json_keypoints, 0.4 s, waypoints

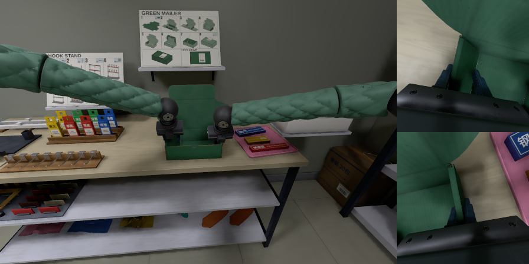R 811 -158 21, 46 -1 -89, -1 -100 1, 9. L 810 61 47, 40 -1 -92, -1 -100 0, 47. Base. Head -5 29. Camera 151 -10 457, 87 -7 -49, -8 -100 0
{"right": {"points": [755.4, -156.5, 127.6, 810.8, -143.3, 21.0, 810.5, -172.7, 21.3]}, "left": {"points": [761.9, 62.1, 157.2, 809.8, 27.8, 47.4, 810.3, 94.8, 47.1]}, "base": [0.0, 0.0, 0.000], "head": [-0.081, 0.500]}

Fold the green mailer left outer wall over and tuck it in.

{"right": {"points": [754.1, -154.5, 122.6, 811.1, -141.8, 16.9, 811.1, -169.0, 17.2]}, "left": {"points": [756.9, 78.6, 140.9, 816.8, 55.9, 37.0, 816.9, 100.4, 36.9]}, "base": [0.0, 0.0, -0.001]}
